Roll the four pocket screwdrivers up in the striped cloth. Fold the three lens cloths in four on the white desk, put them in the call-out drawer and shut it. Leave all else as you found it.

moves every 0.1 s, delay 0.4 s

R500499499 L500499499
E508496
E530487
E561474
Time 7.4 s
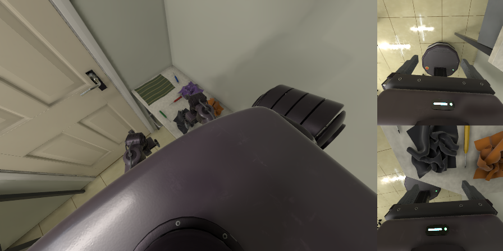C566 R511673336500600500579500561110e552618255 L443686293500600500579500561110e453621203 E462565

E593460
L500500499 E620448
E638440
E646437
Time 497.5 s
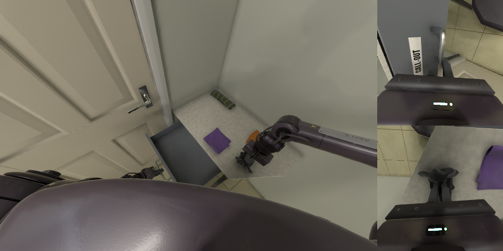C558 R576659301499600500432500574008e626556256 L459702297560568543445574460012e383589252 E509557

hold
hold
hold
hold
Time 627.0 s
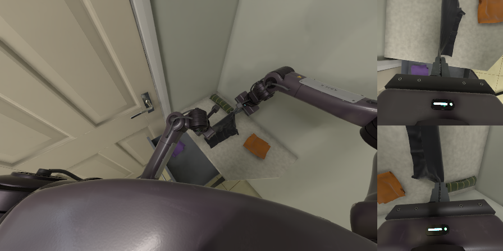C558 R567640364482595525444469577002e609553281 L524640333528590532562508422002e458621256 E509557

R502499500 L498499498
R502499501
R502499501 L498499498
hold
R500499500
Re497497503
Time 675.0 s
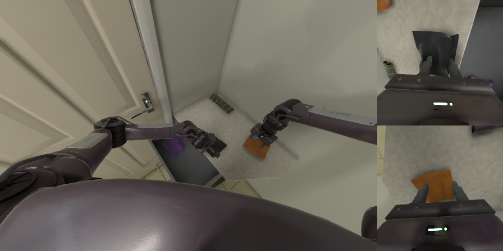C558 R594665326500600500441500581060e618551270 L533676327536589526428545448040e432594303 E509557

L485483490506500493500
L485484489506500492509
L483492487507500490500
L481501485509500488518
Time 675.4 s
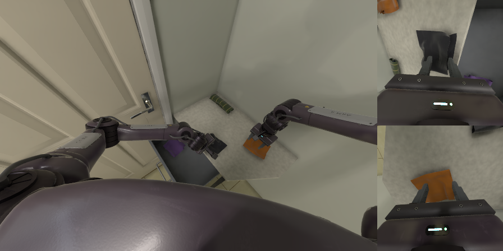C558 R594665326500600500441500581060e618551270 L530671325541586530430551449040e427593303 E509557

L478505484510500486500
L477504484510500486517
L477503484510500486500
L479503485510500487500
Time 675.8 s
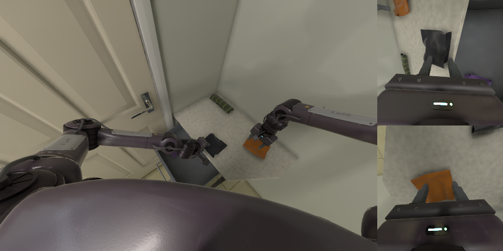C558 R594665326500600500441500581060e618552270 L524666321552577538438564455042e413590299 E509557

L487502491507500492500
hold
L499500500
hold
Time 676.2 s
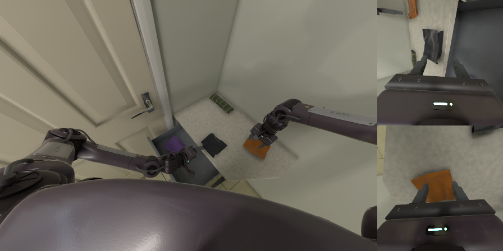C558 R594665326500600500441500581060e618552270 L514668314566558548453581466066e402590291 E509557

R496499499
R480499501
R464500503
R456500504 L499500500
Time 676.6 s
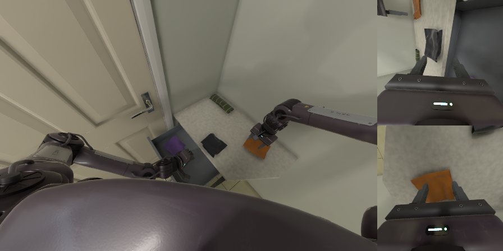C558 R594665326500600500441500581060e618552271 L512668312569553550457585469066e400592287 E509557

R455500504
R455500504e480504521
R456501503e477505522
R456501504e476506521
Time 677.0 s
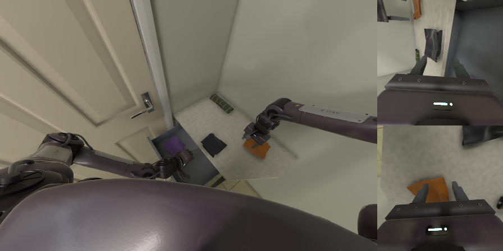C558 R584665327500600500441500581060e616553274 L512668312568553550457585469066e400592287 E509557

R458501504e475507520
R466502503500499500500e478507516
R474504503500498500500e482506512
R478505503500498500500e482506511
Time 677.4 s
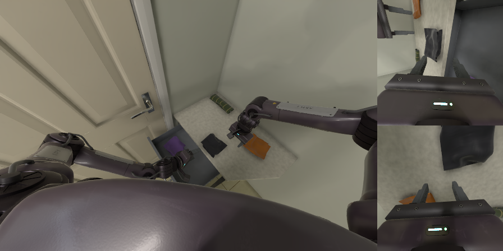C558 R565666330500600500441500581060e607555283 L512669313568553550457585469066e400592287 E509557

R479505502500498500497e482505510
R478504502501497500500
R480506502
R487508501500499500500
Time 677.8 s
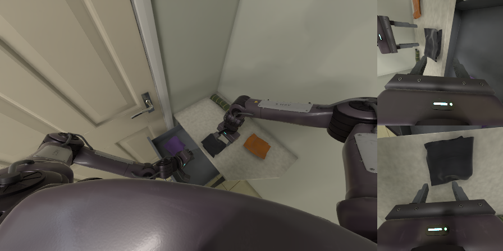C558 R551667331500600500440500580060e598557290 L512668312569553550457585469066e401591287 E509557

R496510500 L500500499500500499500
R501512499 L501505499501500498500
R502512499 L501510498503500497500
R501511499 L500512498504500496500
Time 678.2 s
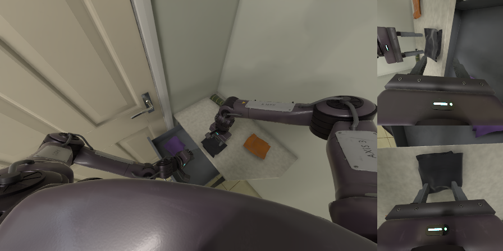C558 R541670333500600500438500578057e591560294 L512669312569553550457585469066e401592287 E509557

R500511499 L500512498503500495500
R500508499 L499512499503500495500
R500504499 L500512498503500496500
R500504499 L500512499504500496500e510510498
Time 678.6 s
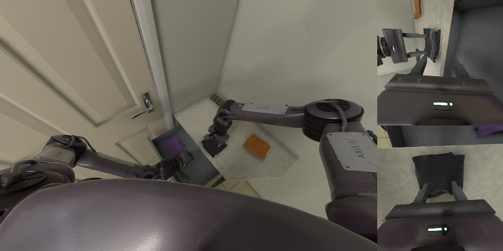C558 R541676333500600500437500578057e588564294 L512672312570549551460587472066e402594286 E509557

R500504499 L500511499504500495500
R501503499 L499511499503500496500
R501503499 L499511498503500496500
L500507498
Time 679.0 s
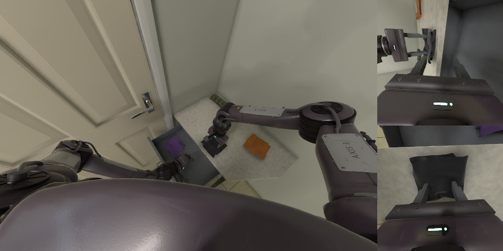C558 R541679333500600500437500578057e587566294 L512678312574542553466591476066e405598284 E509557

R500500498 L500502498
R497501496500501500500
R494501494
R491500492500501501500
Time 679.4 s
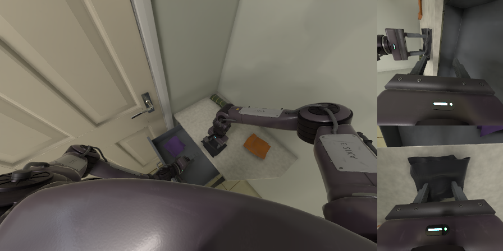C558 R541681333500600500437500578057e587567294 L511683312576534555472594480066e409603282 E509557

R489500491500502501500
R488500490
R487500490501501500500
R488501491
